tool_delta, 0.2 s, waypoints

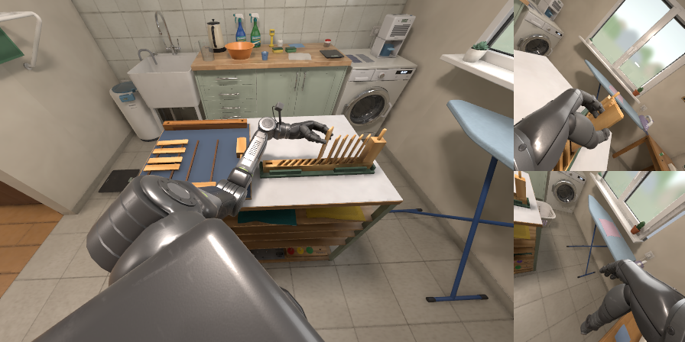R 529 219 -192, 0 100 0, 74 0 67, 96, tips 15 -12 123, 21 106 124, 4 106 125, -13 107 122, -28 104 102. L 245 399 507, 73 11 -67, -68 0 -73, 26, tips 16 -26 124, 24 -67 126, 7 -67 125, -10 -43 56, -22 -41 51. Base. Head 48 48. Camera 1412, -1 75 66, 100 2 0

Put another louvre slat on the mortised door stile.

R501500500t500500500 L500499507500499499486t501476492i498512497m499512495r500500500l501501501 B500500500 E500500
